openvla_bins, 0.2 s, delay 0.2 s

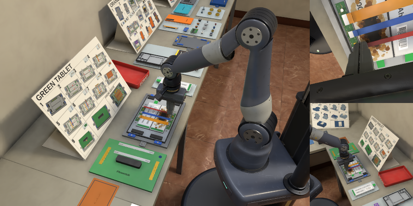R 64 33 1214, 0 74 67, -94 -23 25, 0. Camera 1673, 0 -73 -68

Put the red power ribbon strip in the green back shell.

128 128 128 128 128 128 1
